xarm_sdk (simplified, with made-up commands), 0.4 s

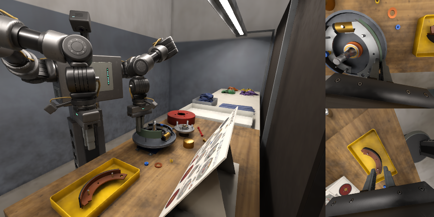R 552 -203 172, 0 0 -100, -100 5 0, 22. L 470 62 123, 0 0 -100, -3 -100 0, 6. Base. Camera 1039 -355 425, -68 68 -27, 70 71 2
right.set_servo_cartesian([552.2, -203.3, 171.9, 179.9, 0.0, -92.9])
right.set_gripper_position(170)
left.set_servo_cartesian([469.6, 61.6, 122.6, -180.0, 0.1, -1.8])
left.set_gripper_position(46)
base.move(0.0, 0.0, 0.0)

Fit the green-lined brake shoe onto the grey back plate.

right.set_servo_cartesian([551.9, -203.1, 172.0, 179.9, 0.0, -92.9])
left.set_servo_cartesian([469.7, 61.8, 117.0, -180.0, -0.1, -1.8])
left.set_gripper_position(0)
base.move(-0.1, 0.0, 0.0)
